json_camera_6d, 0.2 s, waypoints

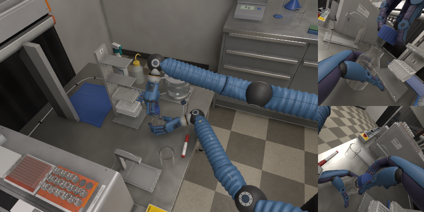R -19 14 1117, 8 67 73, -37 70 -61, 44, tips 15 8 145, 25 67 142, 6 67 143, -10 36 58. L -24 78 1234, -80 -16 58, 53 -65 54, 59, tips 15 -3 145, 22 -83 142, 6 -70 143, -10 -85 138. Camera 1016, -8 -67 -74
{"right": {"position": [-0.019, 0.014, 1.117], "rotation": [0.927, 0.224, -0.302, -0.368, 0.704, -0.608], "gripper": 0.044, "thumb": [0.015, 0.008, 0.145], "index": [0.025, 0.067, 0.142], "middle": [0.006, 0.067, 0.143], "ring": [-0.010, 0.036, 0.058]}, "left": {"position": [-0.024, 0.078, 1.234], "rotation": [-0.291, -0.742, -0.604, 0.531, -0.650, 0.543], "gripper": 0.059, "thumb": [0.015, -0.003, 0.145], "index": [0.022, -0.083, 0.142], "middle": [0.006, -0.070, 0.143], "ring": [-0.010, -0.085, 0.138]}}

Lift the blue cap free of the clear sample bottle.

{"right": {"position": [-0.019, 0.014, 1.118], "rotation": [0.928, 0.221, -0.301, -0.365, 0.708, -0.605], "gripper": 0.030, "thumb": [0.018, 0.043, 0.145], "index": [0.022, 0.047, 0.135], "middle": [0.005, 0.046, 0.134], "ring": [-0.009, 0.035, 0.058]}, "left": {"position": [-0.024, 0.078, 1.234], "rotation": [-0.296, -0.743, -0.600, 0.531, -0.650, 0.543], "gripper": 0.044, "thumb": [0.015, -0.027, 0.146], "index": [0.022, -0.071, 0.142], "middle": [0.005, -0.051, 0.137], "ring": [-0.011, -0.083, 0.138]}}
